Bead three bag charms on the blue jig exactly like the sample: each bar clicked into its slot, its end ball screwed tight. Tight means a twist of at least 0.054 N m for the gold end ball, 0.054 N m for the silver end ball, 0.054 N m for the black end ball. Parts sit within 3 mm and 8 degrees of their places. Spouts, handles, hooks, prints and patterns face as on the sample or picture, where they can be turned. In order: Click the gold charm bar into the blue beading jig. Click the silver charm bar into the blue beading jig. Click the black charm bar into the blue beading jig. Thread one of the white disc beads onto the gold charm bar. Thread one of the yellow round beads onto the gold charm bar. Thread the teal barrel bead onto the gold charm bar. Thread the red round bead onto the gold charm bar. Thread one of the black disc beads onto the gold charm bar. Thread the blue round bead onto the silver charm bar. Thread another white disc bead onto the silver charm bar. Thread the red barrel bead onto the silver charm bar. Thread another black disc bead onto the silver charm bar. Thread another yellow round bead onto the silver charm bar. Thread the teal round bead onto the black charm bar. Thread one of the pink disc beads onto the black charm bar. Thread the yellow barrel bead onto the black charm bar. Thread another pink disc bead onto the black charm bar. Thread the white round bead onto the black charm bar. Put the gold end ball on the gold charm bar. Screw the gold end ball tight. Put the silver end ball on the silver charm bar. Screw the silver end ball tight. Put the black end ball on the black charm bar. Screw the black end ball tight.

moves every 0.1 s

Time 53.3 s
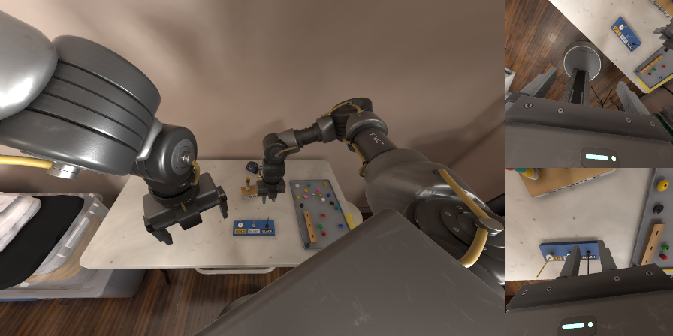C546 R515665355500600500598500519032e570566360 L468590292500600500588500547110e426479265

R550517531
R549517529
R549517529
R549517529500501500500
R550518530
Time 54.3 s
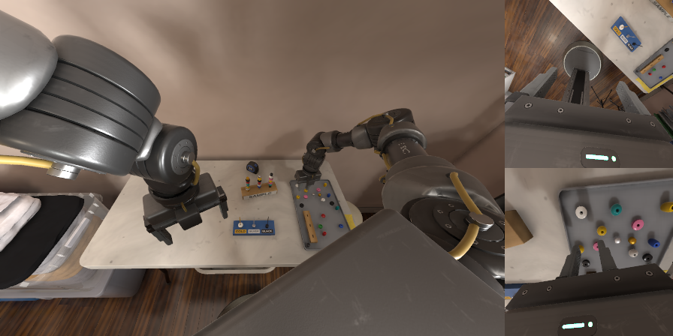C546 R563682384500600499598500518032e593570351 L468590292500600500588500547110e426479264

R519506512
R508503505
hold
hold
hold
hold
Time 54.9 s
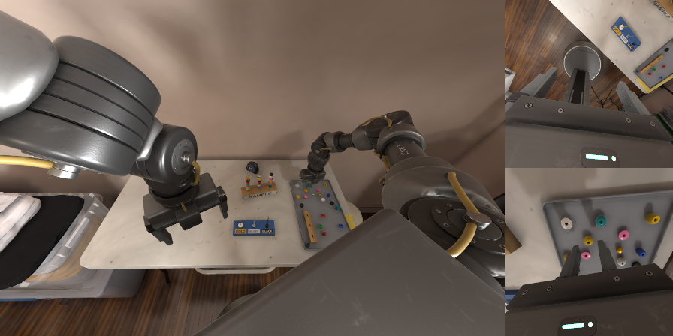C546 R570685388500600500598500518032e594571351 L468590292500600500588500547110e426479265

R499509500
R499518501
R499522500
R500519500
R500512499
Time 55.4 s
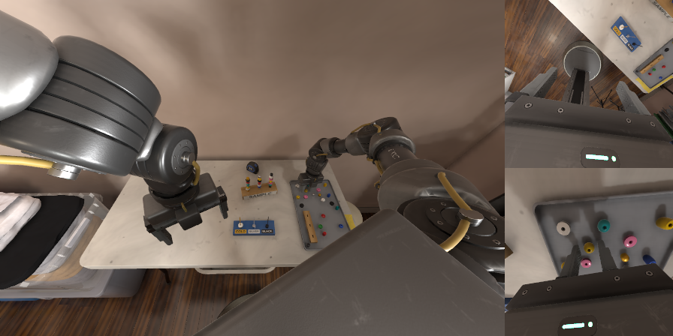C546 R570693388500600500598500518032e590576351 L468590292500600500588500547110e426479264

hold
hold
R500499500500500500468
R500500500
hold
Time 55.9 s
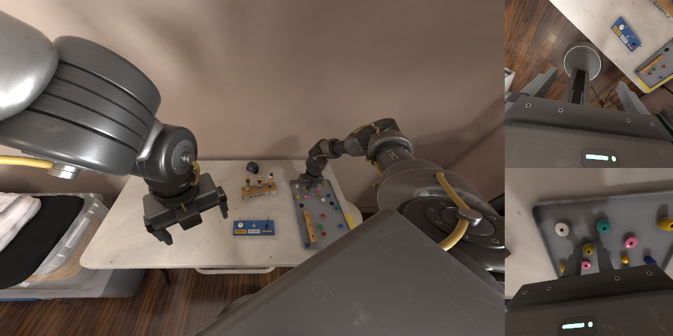C546 R570693388500600500598500518020e590577351 L468590292500600500588500547110e426479265

hold
hold
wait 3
R500492500
R499483500
R496471498
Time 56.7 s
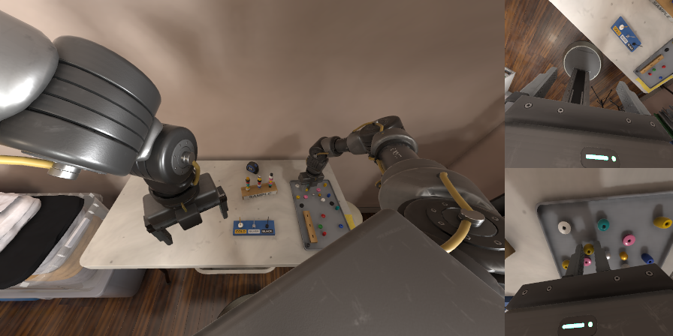C546 R570689388500600500598500518019e591575351 L468590292500600500588500547110e426479265

R492463494
R479464487
R467471480
R458480474
R454486472e488493507
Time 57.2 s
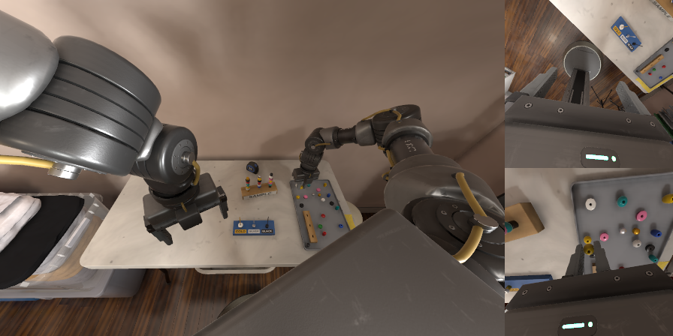C546 R558676381500600500598500518019e595566351 L468590292500600500588500547110e426479265

R452489472e480497510
R452489471e476499511
R452488471e474499511
R452489470
R452489471
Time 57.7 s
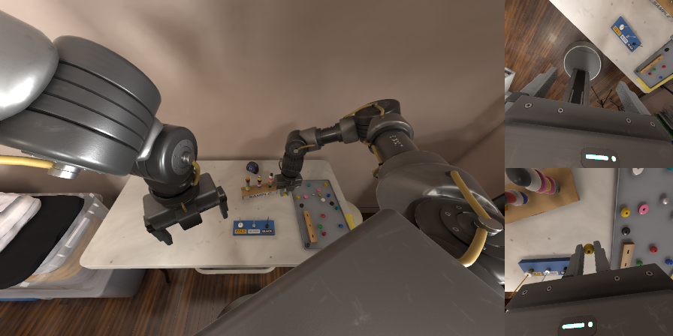C546 R535670367500600500598500518019e584565356 L468590292500600500588500547110e426479265

R452489470
R452488471
R452489470
R451489471e452499508
R451490471e448498506
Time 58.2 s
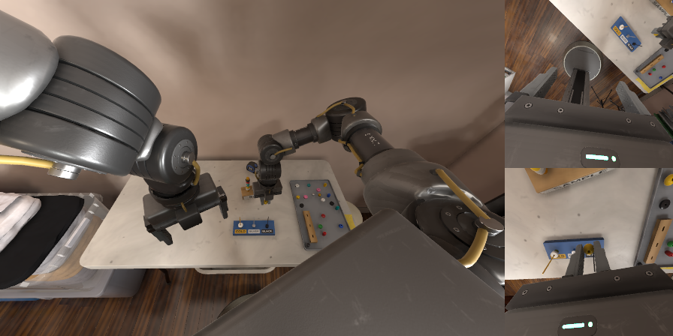C546 R512665352500600500598500518019e564566360 L468590292500600500588500547110e426479265

R451492471e446499503
R452495470
R456499473
R461501476
R472501483
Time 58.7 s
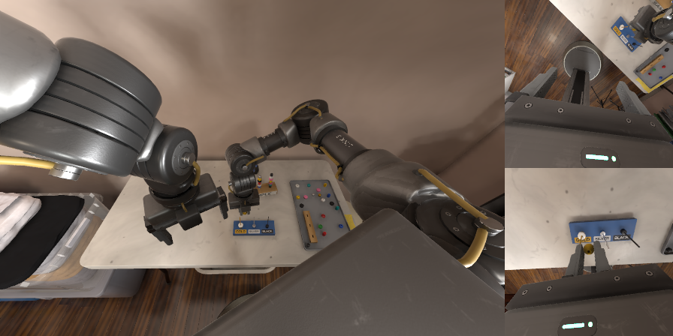C546 R488663338500600500598500518019e540568360 L468591292500600500588500547110e426479265

R481500488
R491500494
hold
hold
hold
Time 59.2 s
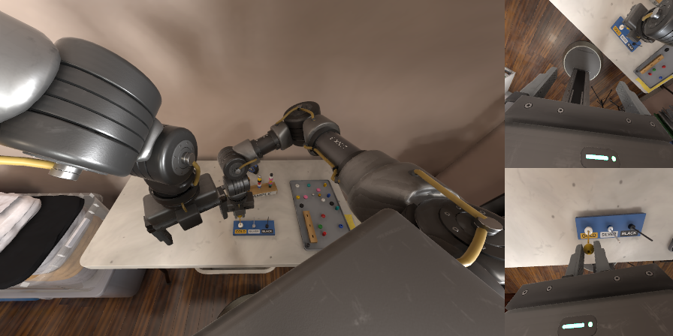C546 R484663336500600500598500518019e534569359 L468590292500600500588500547110e426479265

hold
R499503500
R499506500
R500507500
R500508500
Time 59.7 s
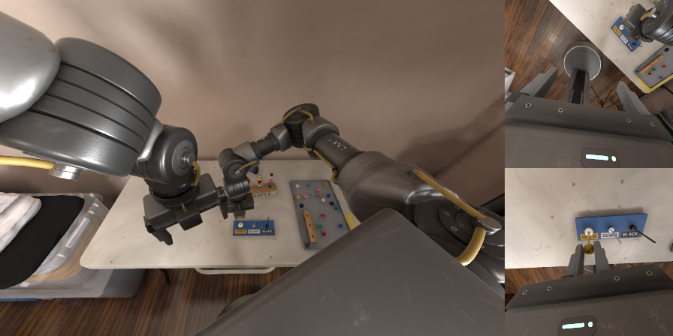C546 R484665336500600500598500518019e534570359 L468590292500600500588500547110e426479265

R500514500
R500522500
R501533500
R500539500
R500535499
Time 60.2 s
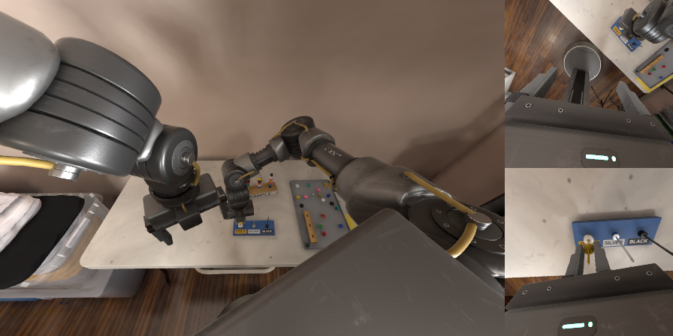C546 R484679336500600500598500518019e533579357 L468590292500600500588500547110e426479265

R500524500e496514495
R500511500
R500504500
hold
hold
hold
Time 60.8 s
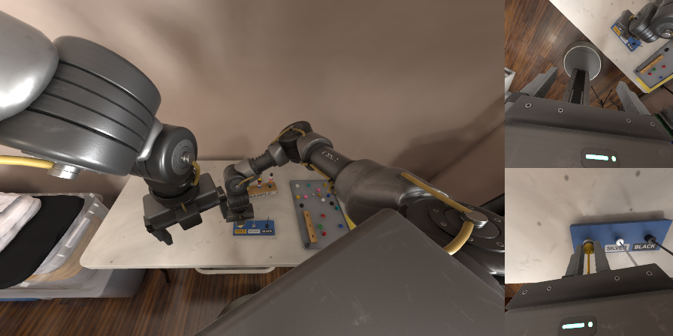C546 R484683336500600500598500518019e533582355 L468590292500600500588500547110e426479265

R500500500500500500512
hold
hold
hold
R500496500
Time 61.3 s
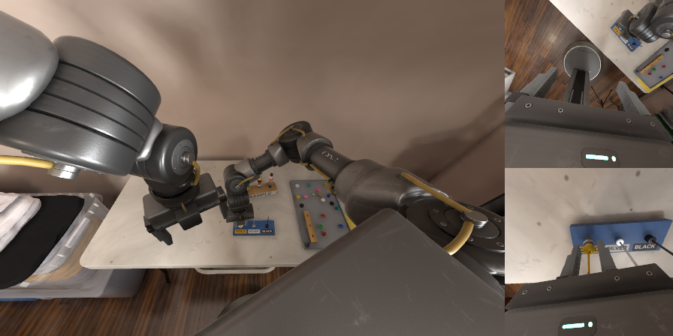C546 R484683336500600500598500518031e533582355 L468590292500600500588500547110e426479265

R500489500
R500476500
R500463499
R501453500
R504448501e504461509
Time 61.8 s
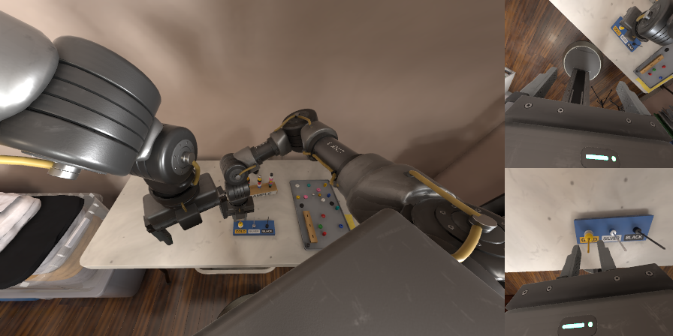C546 R485668336499600500598501518031e534574358 L468590292500600500588500547110e426479265

R513454503500501499500e508456509
R525467505e519464508
R539484507499502499500e535478507
R550500510499502500500
R556510512500502500500
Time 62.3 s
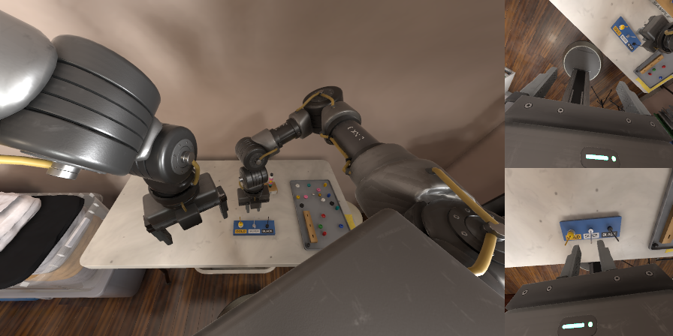C546 R501657339500600500599500515031e547559362 L468590292500600500588500547110e426479265

R557514512500502500500
R557514512500502500497
R555514511500502500500
R555515511500502500500
R556515512500502500500e556503483
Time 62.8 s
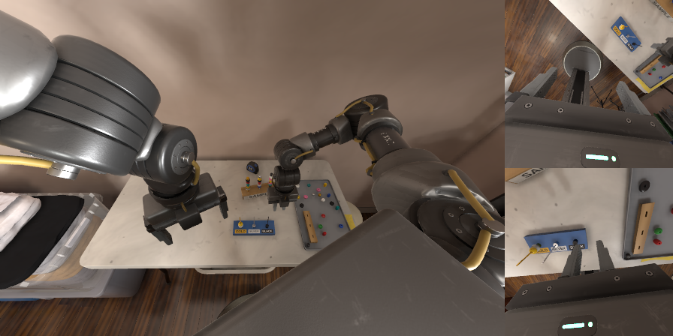C546 R528664345500600500599500512028e577563359 L468590292500600500588500547110e426479265

R557515512500502500500e553499481
R556515512500502500500e551500478
R556515512500502500500
R555514512500502500500
R555515511501502500500
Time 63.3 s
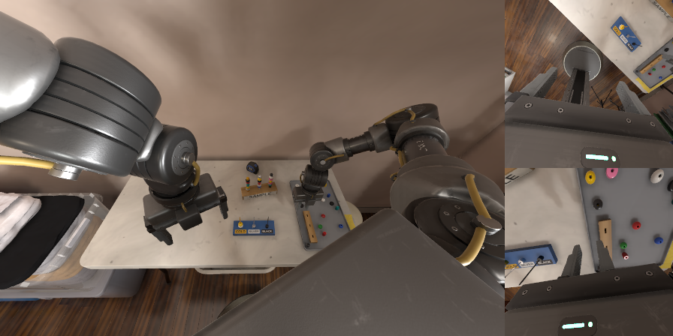C546 R553671351500600500600500509028e602564348 L468590292500600500588500547110e426479265

R556515511501502500500
R556515512500502500500
R556515512500502500500
R555515512500502500500
R556514511500502500500
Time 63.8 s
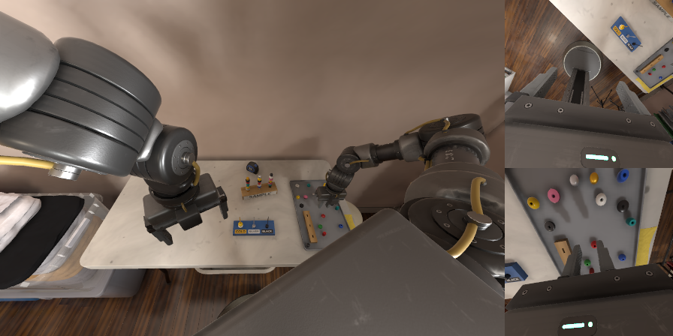C546 R583680357500600500600500505028e617564335 L468590292500600500588500547110e426479265

R553514511500502500500
R549513510501502500500
R538510508
R526506505
R514503503500501499500
